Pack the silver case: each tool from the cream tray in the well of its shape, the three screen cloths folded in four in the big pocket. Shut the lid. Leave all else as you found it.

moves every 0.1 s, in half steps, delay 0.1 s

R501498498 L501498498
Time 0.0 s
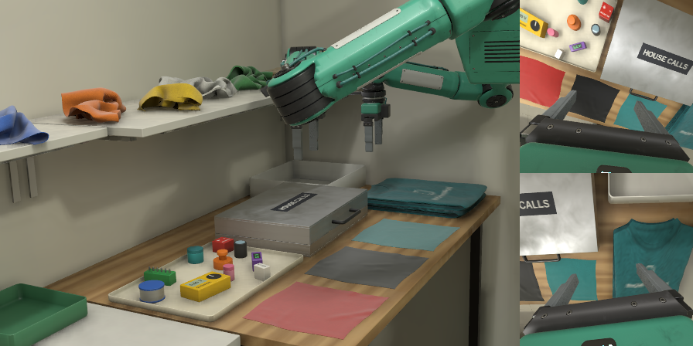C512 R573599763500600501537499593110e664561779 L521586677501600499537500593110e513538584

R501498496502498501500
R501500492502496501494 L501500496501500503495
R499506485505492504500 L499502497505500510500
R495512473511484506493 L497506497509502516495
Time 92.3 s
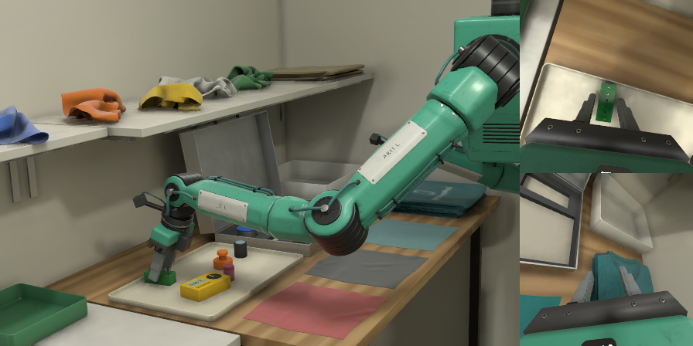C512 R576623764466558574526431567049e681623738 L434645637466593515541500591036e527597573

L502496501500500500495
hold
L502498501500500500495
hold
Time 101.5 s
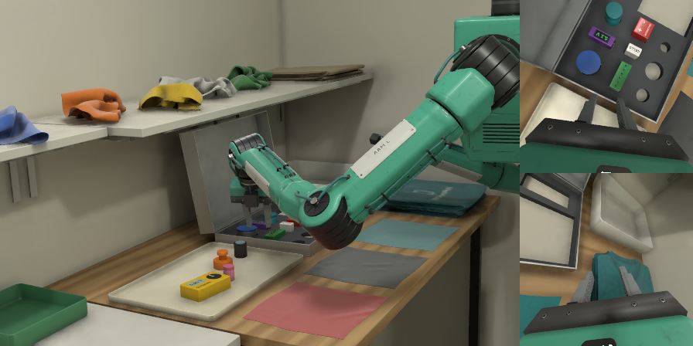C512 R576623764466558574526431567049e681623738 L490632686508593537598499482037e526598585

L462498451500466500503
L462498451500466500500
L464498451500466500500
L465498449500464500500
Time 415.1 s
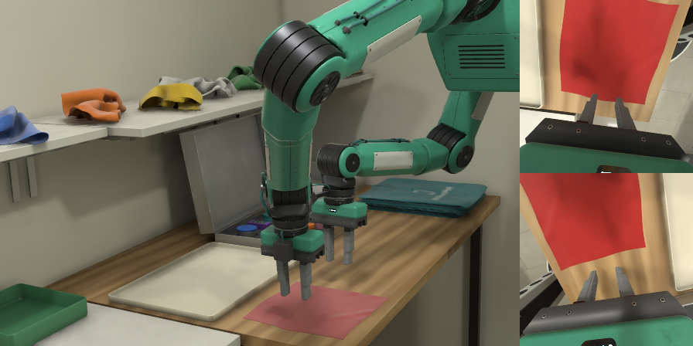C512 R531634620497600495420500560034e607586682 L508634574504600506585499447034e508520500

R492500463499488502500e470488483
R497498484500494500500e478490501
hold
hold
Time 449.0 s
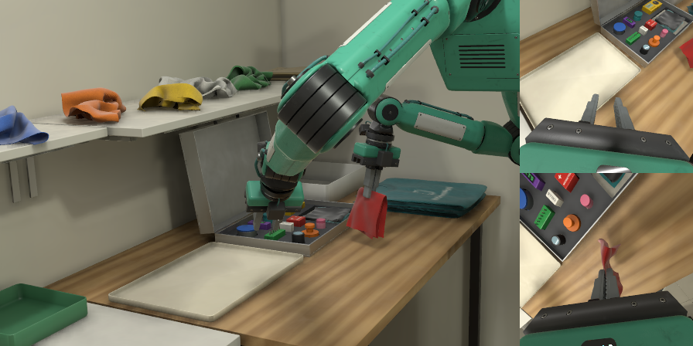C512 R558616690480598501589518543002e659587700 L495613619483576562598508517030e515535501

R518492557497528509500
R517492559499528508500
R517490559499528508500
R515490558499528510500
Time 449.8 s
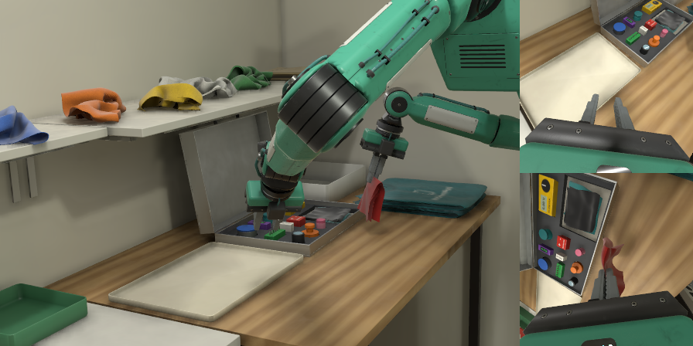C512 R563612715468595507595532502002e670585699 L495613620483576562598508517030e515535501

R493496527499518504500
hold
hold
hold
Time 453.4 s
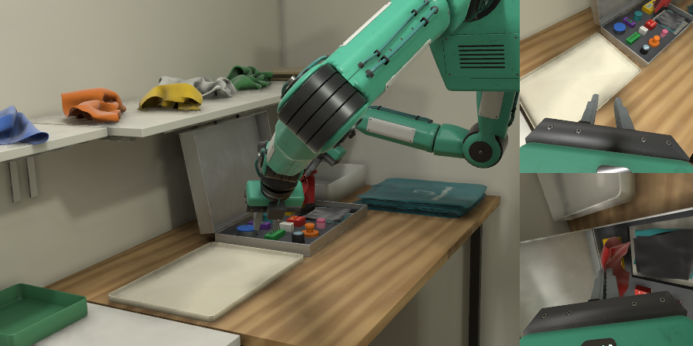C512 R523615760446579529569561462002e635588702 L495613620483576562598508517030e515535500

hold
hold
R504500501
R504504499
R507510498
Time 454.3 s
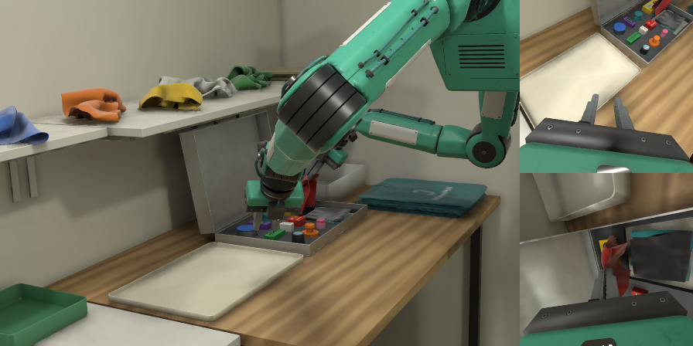C512 R524619759446579529569561462002e637589702 L495613620483576562598508517030e515535500

R524516487497500497500
R528516487
R527516488499500497500
R526516488
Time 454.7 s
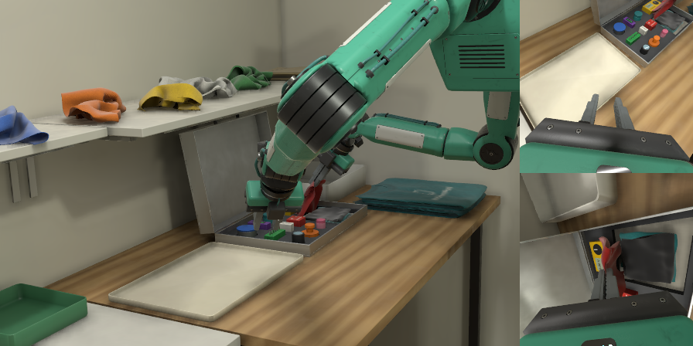C512 R529623756448580528571559462002e641589700 L495613620483576562598508517030e515535500

R523516489
R520512490
R520510490
R515508493
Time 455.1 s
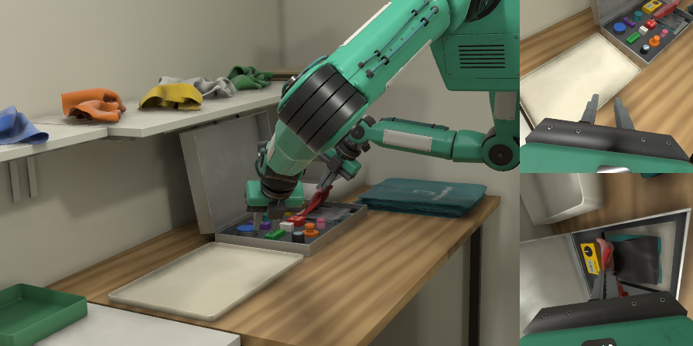C512 R534626754448581528571559461002e647590697 L495613620483576562598508517030e515535501

hold
R504502499
hold
hold
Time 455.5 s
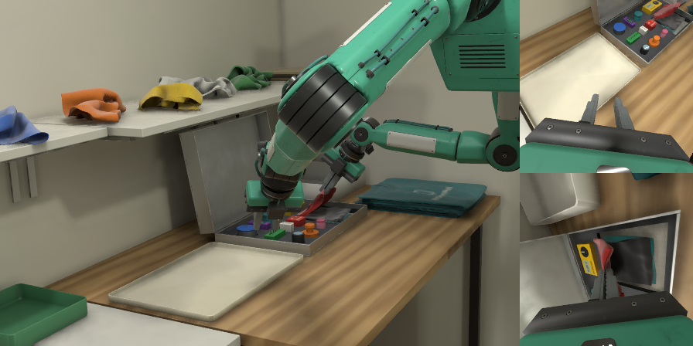C512 R535627753448581528571559461002e648590696 L495613620483576562598508517030e515535501

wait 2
R505500498
R508504494501500503500
R513508492
R516510491502500505500
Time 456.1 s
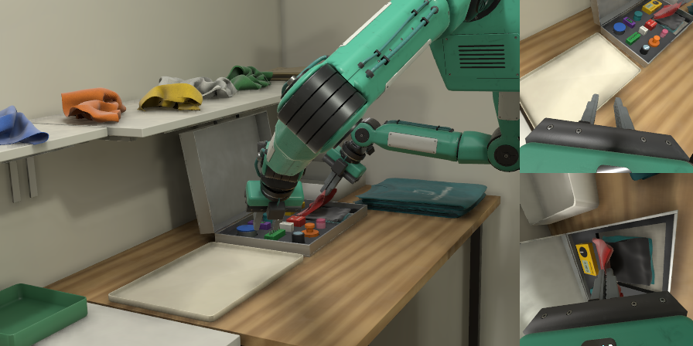C512 R536628752448581528571559462002e649590695 L495613620483576562598508517030e515535501

R517512489502500505500
R517512487502500505500
R517510487502500505500
R519512490502500505500e525498490
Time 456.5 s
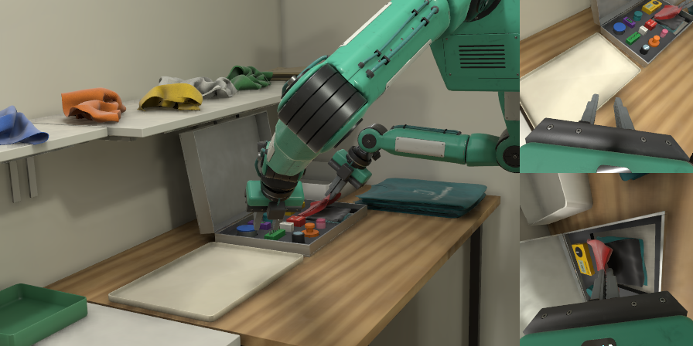C512 R540631750445578530569562463002e654590691 L495613620483576562598508517030e515535501

R518512491504500508500e525498490
R516512491504500508500e524498485
R517510489504500508500
R514508490504500508500
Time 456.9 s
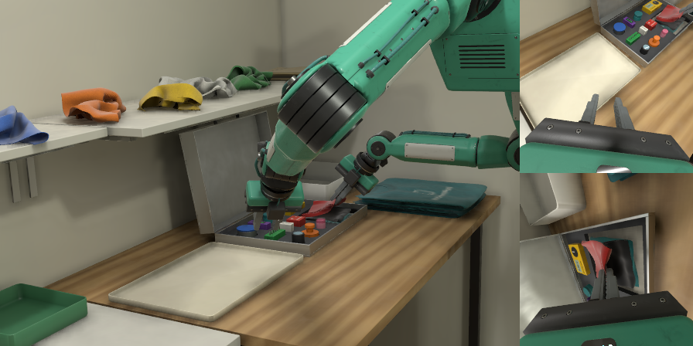C512 R543634748442575531566566464002e658590689 L495613620483576562598508517030e515535501

R513508494504500506500
R510506497
R505504498501500503500
hold
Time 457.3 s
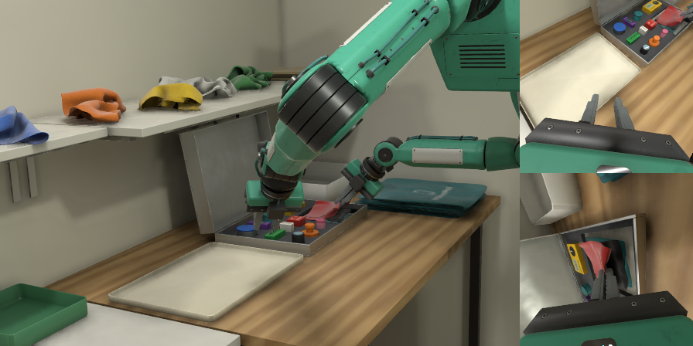C512 R545635746439572533564569466002e662590686 L495613620483576562598508517030e515535501

hold
hold
R504498501500500500514
hold
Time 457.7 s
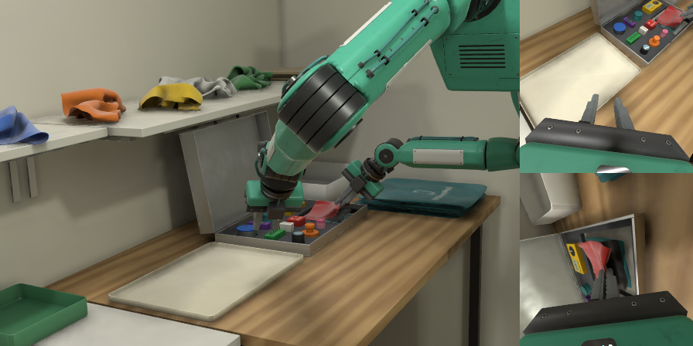C512 R545636746439572533563570466002e662589686 L495613620483576562598508517030e515535501

hold
hold
R503498499
R503496499
R505494498
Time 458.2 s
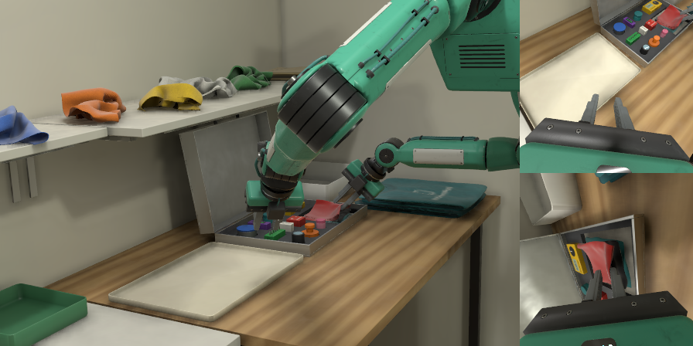C512 R545636746439572533563570466016e662589686 L495613620483576562598508517030e515535501

R510488495
R515482493
R517478493
R517478493
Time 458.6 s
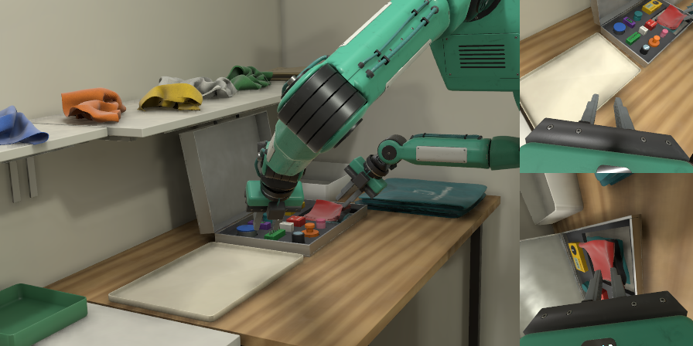C512 R547633745439572533563570466016e664589685 L495613620483576562598508517030e515535501

R518476491
R516474491
R515474495
R512480496
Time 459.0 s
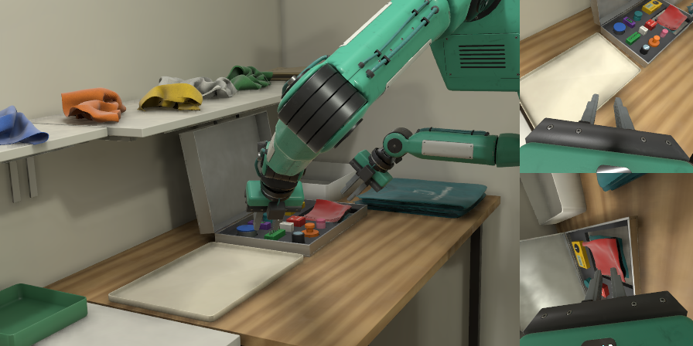C512 R550628743439572533563570466016e668588683 L495613620483576562598508517030e515535501

R507488498
R503494499
hold
hold
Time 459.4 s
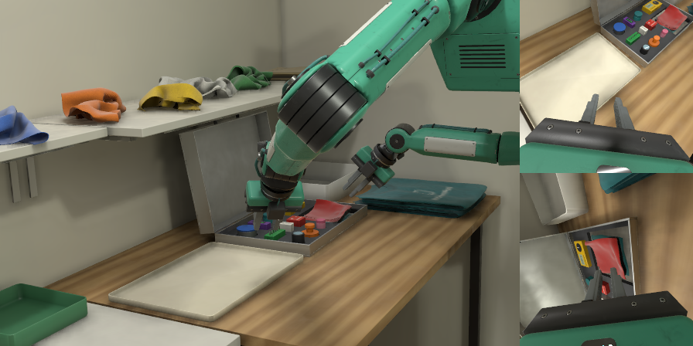C512 R551626743439572533563570466016e669588683 L495613620483576562598508517030e515535501

hold
R501498503498500499500
R497500508499500497500
R491502518496500494500e479502529
R486506529493500489500e468504544
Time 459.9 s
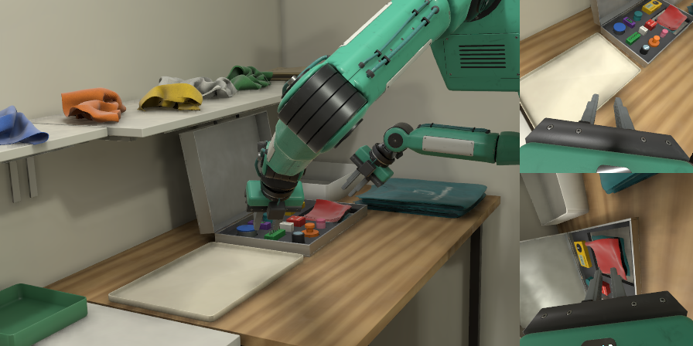C512 R551626744440573533564568465016e668588684 L495613620483576562598508517030e515535501

R478506539492500487500e454504552
R474508544493500485500e445502553
R474506544491500484500
R476506543491500484500
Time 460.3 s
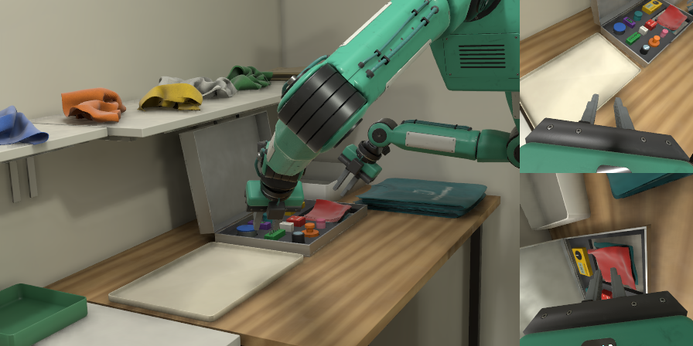C512 R545628753449582527572558461016e656589697 L495613620483576562598508517030e515535501

R475508536493500485500
R475510529492500487500
R474512525494500487500
R475512523493500489500
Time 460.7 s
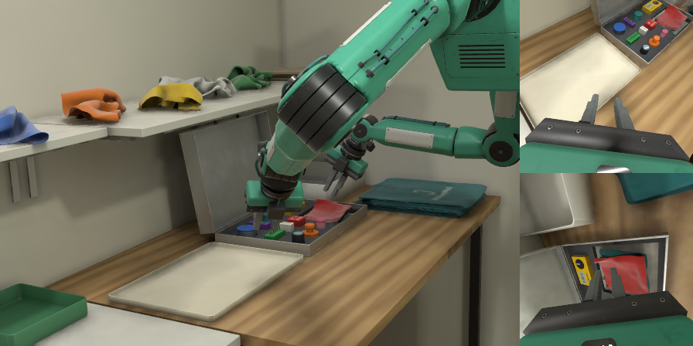C512 R539630760457587523577549458016e647588703 L495613620483576562598508517030e515535501

R479510518495500490500
R481508517494500492500
R488506511
R494502504499500497500
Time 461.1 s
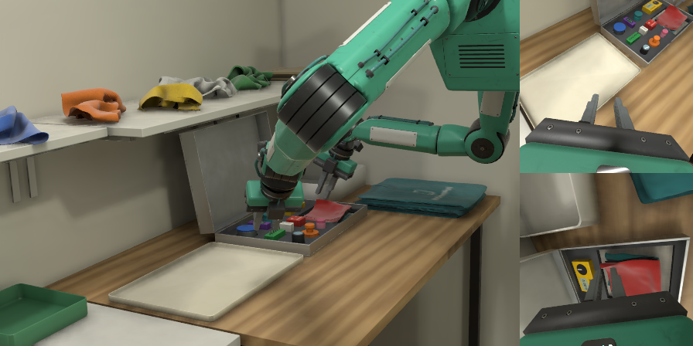C512 R534632764463591519580541456016e638587708 L495613620483576562598508517030e515535501

hold
R502498501
hold
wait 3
R502500501
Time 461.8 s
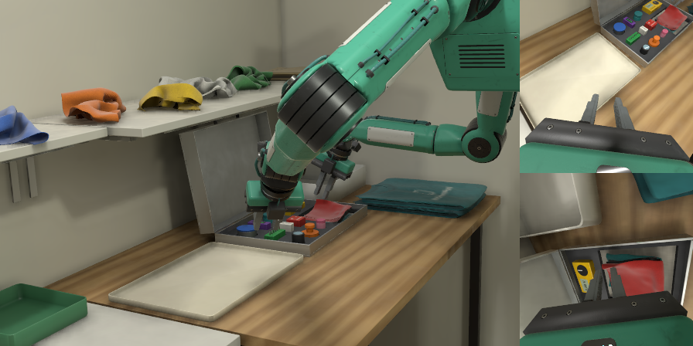C512 R534633764464591519580541456016e636586709 L495613620483576562598508517030e515535500

R502504501
R501506498
R501508498
R502510501
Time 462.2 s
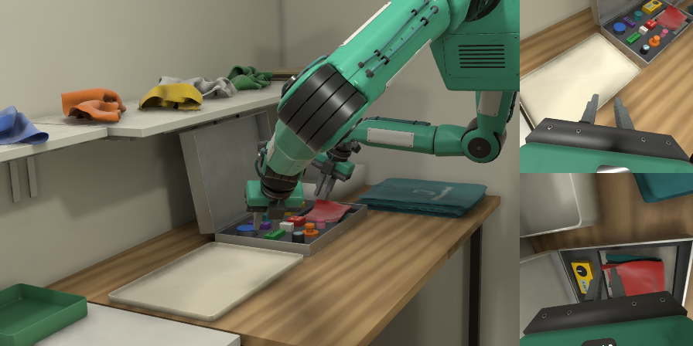C512 R534634764464591519580541456016e636586709 L495613620483576562598508517030e515535500

R502510501
R503508499
R503508499
R502510501
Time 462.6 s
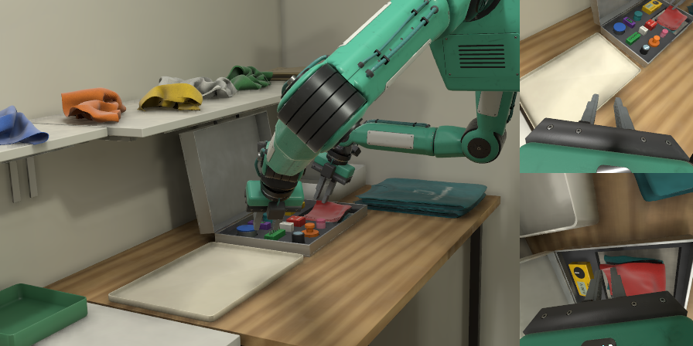C512 R534636764464591519580541456016e636586708 L495613620483576562598508517030e515535501

R502510501
R502510501
R503510499
R503510499
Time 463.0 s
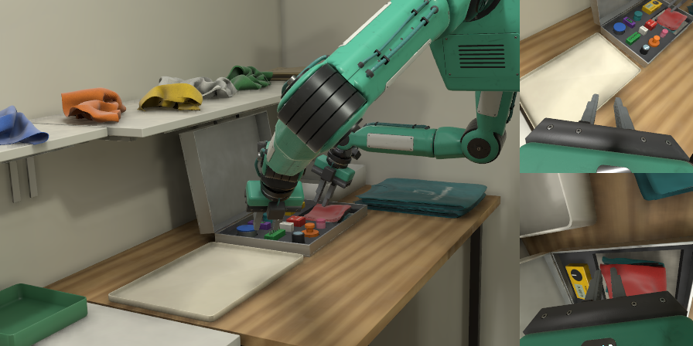C512 R534639764464591519580541456016e635587708 L495613620483576562598508517030e515535501

R504510499
R504510501
R502510501
R500510500
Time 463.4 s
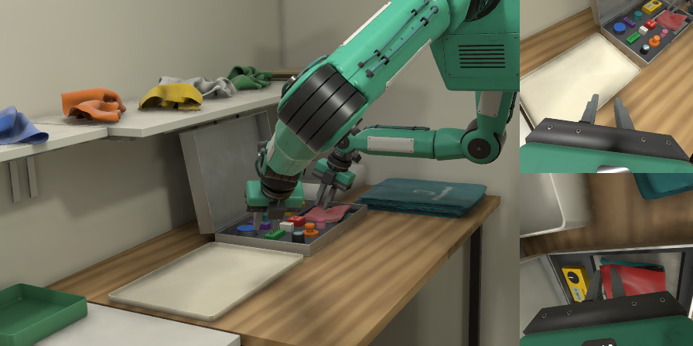C512 R534641764464591519580541456016e635587707 L495613620483576562598508517030e515535501

R502510501
R502510501
R502498501
hold
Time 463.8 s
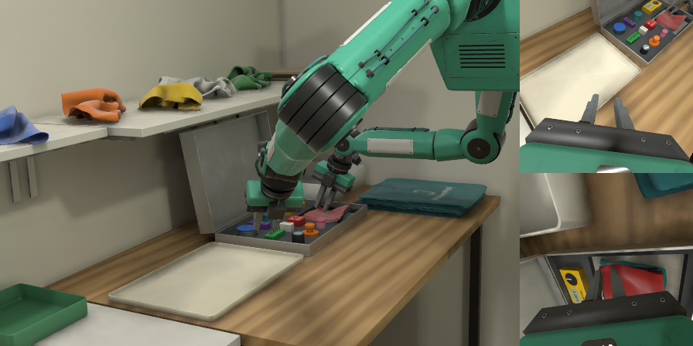C512 R534642764464591519580541457016e635587707 L495613619483576562598508517030e515535501

hold
hold
R503500499
hold
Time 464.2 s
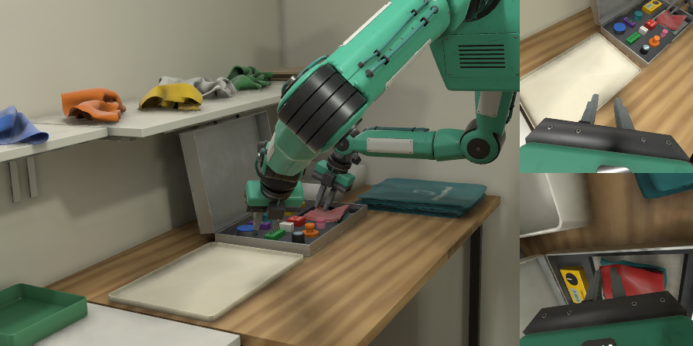C512 R534642764464591519580540456016e635587707 L495613620483576562598508517030e515535501

hold
R502498501
R503494499
R505484498
R508470496
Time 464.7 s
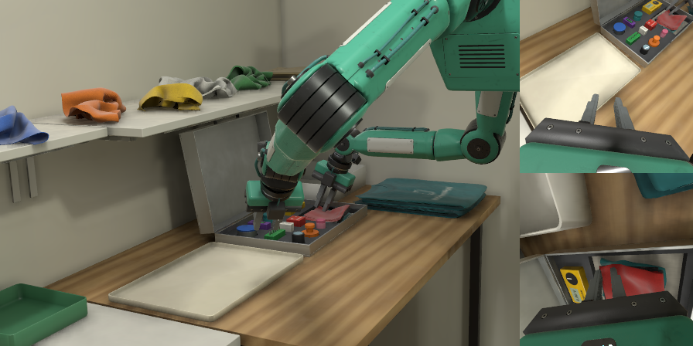C512 R534642764464591519580540456016e636587707 L495613620483576562598508517030e515535501

R512460496
R518458491501500503500
R527458484502500505500
R537460479504500508500
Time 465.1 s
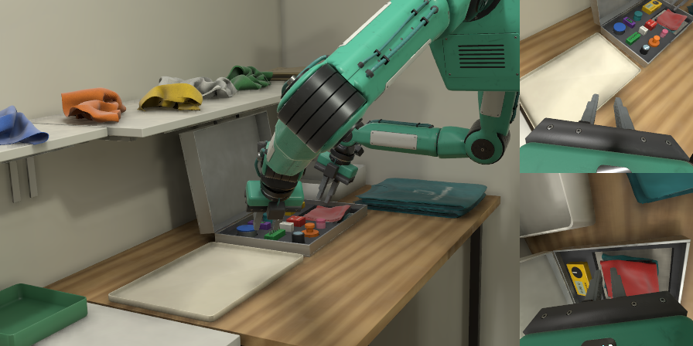C512 R536635763464591520580541457016e639587707 L495613620483576562598508517030e515535500

R540462476505500510500
R540466476505500510500
R529476483504500508500
R519486490502500505500
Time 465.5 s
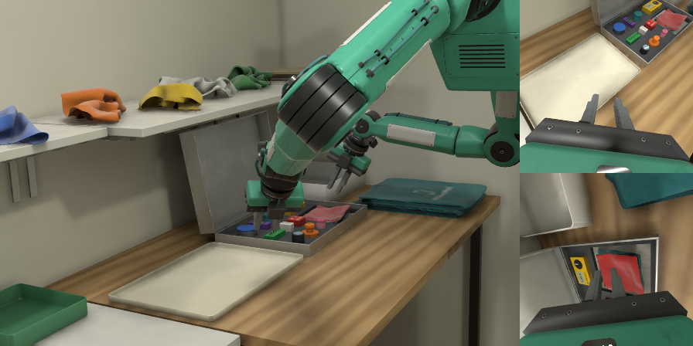C512 R544627758458588523577548458016e650588702 L495613620483576562598508517030e515535500

hold
R503498499
hold
hold
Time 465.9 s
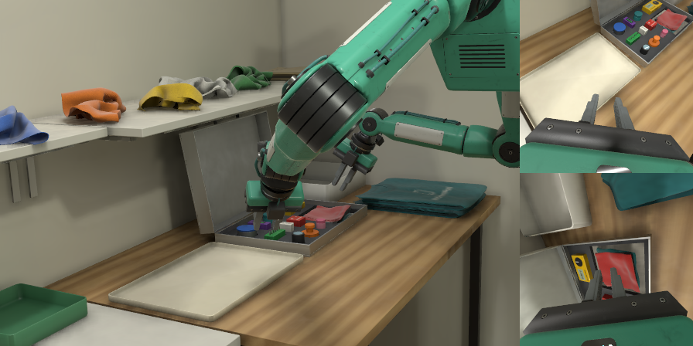C512 R546625756456587524576550459016e653588700 L495613620483576562598508517030e515535501

R503496497 L502496505502498501500
R502492494501500503500 L499494515505496504500
R500482489504500508500e513500494 L496488535511490506500
R498470482507500511503 L493484555516482510500
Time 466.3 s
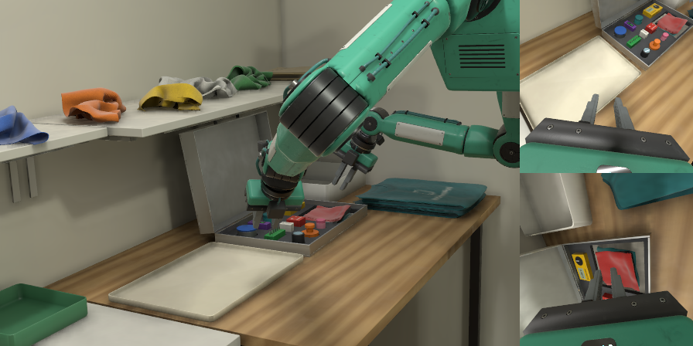C512 R546623755454585525575552459016e654588699 L494612623479573564597510521030e517538502

R499460474508500513500 L492480571519478511500
R498454470509500518500 L490478577521476512500
R497452467510500519500 L487476578523474514500
R498452470510500519504 L488476576523474514500
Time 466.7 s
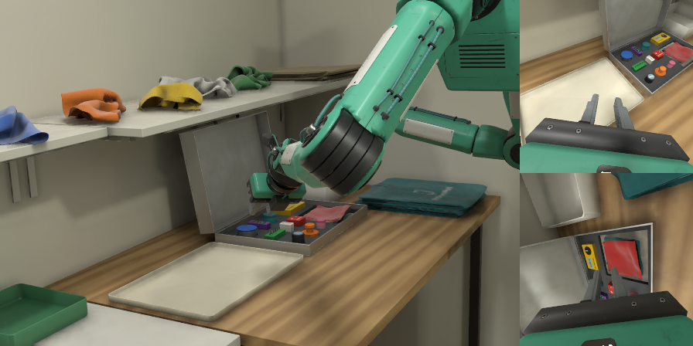C512 R545615750446579529569562462019e658589695 L492608637464563569592513536030e523552508

R497450467510500519500 L488476576523474514500
R496450469510500519500 L488476576523474514500
R497452467509500518500e517500470 L488476574523474514500
R496452469509500518503e516500472 L490476575523474514500
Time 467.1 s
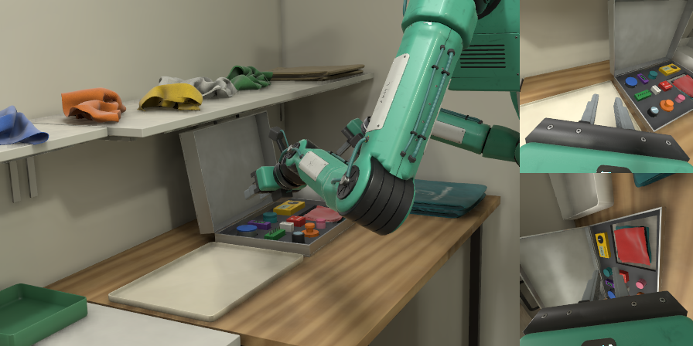C512 R544605743436568535560573468023e662589687 L489604654445546570582514555030e537573523

R493452472509500518500e509500469 L491476573523476514500
R488454473509500516500e500502470 L488476574523476514500
R483458475508500513500e492504474 L483478571521478514500
R478458477508500513500e485504476 L478480567519480511500
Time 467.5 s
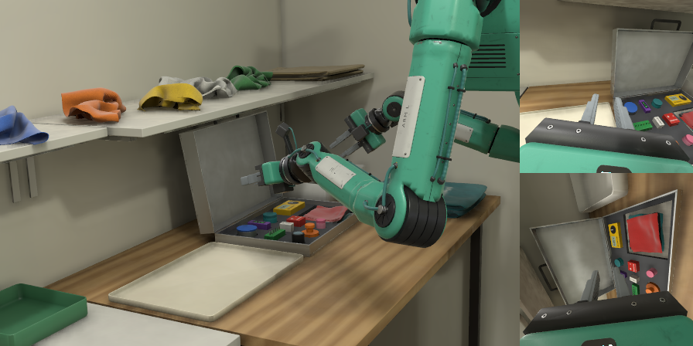C512 R542595737428558539551582473026e664589680 L485599670429529565570511571030e555587545

R476460479506500513500e483504477 L470482560514484509500e537516598
R476460477506500513500e482504479 L464484553511488506500e515506588
R476458477508500513500e482504479 L459484551511488506500e506500585
R476458477508500513500e482504479 L459484551511490506500
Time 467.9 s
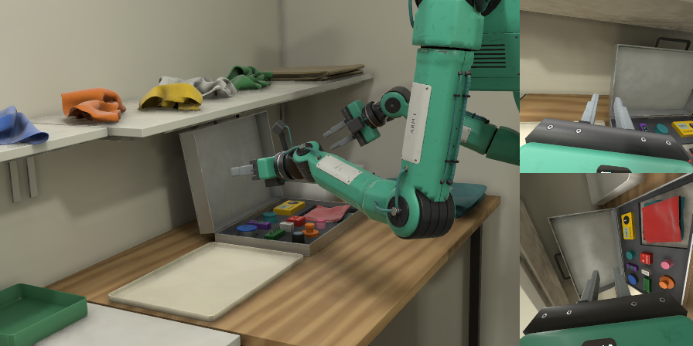C512 R537587732423549541543587476026e661590675 L478595683421519559561507579030e564591566

R478460477506500513500 L459484551511490506500
R478460477506500513500 L459484549509490505500
R478458477506500513500 L459484549509490505500
R478460477506500513500 L460484547509490505500
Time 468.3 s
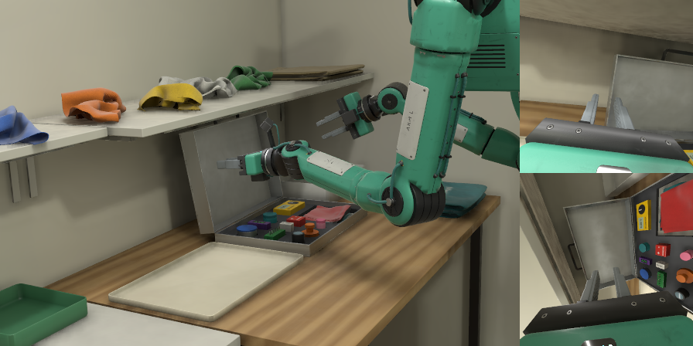C512 R531577727419538544534592481026e656591669 L468592695416510553553504585030e563589588

R481466481507500511500 L463488544509490505500e472478562
R485470482506500508500 L467488539509492505500e454478545
R491480488504500506500 L478490526505494504500e456482523
R496490494 L488494511e468490508
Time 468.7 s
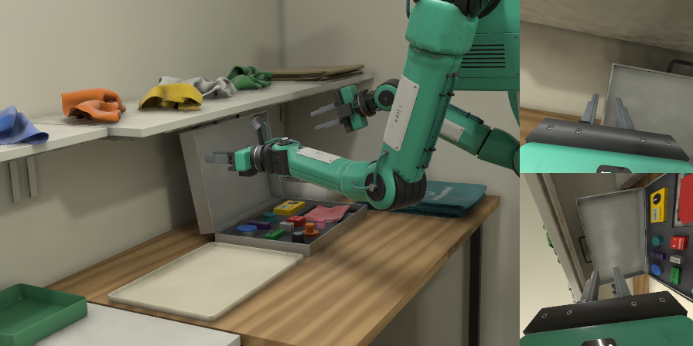C512 R528572724417532545528595485026e653591665 L461590704413504548548501588030e558586597

R499494496 L497496501
L501496498
hold
hold
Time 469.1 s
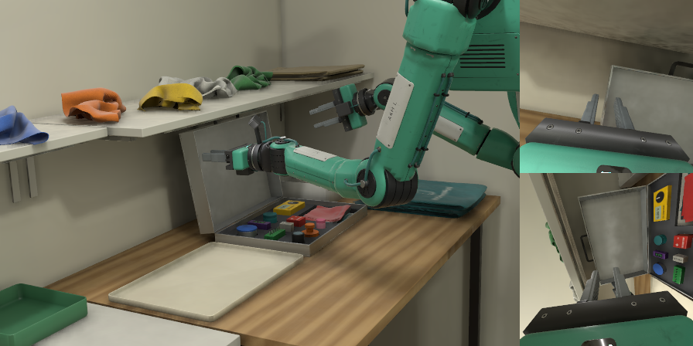C512 R528571724416531545527595485026e652591665 L460590704412504548548501588030e554585598

hold
hold
L501498496
R501498496
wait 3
L498498499
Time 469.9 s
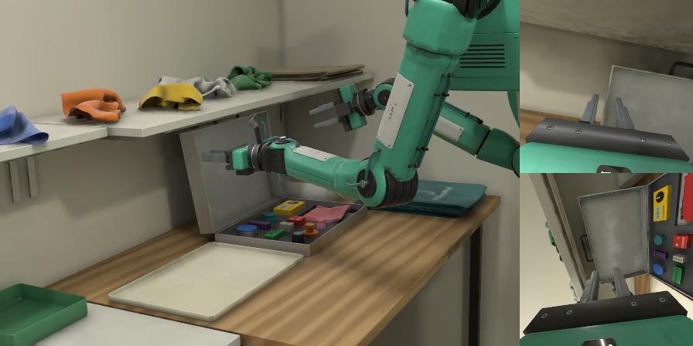C512 R528571724416531545528595485026e652591664 L460590704412504548548501588030e554585598

L496498501
L488498504502500501500
L482498509502500501497
L474498514
